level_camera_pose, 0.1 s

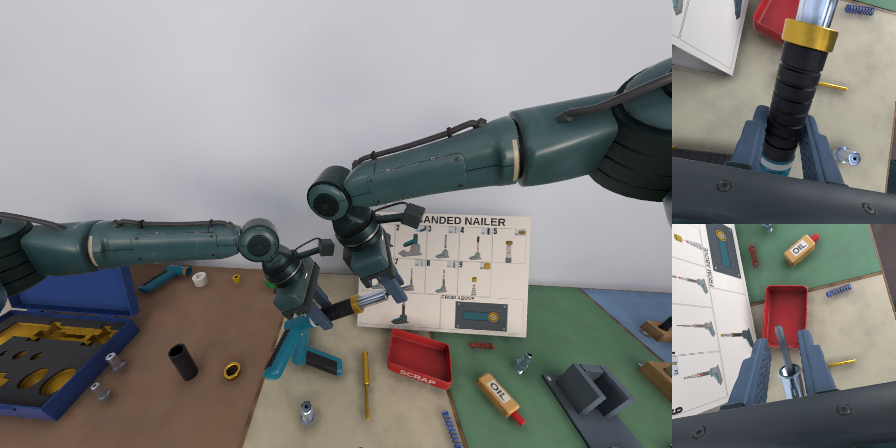R 109 296 286, 54 84 -4, -9 1 -100, 26. L -18 385 298, 52 85 -5, -9 0 -100, 29. Base. Camera 530, 0 50 87, 100 0 0
R527574321554584496491501400026 L495596325552585495491500400029 B500500500

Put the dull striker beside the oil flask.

R527574321554584496491501400000 L495596324552585495491500400000
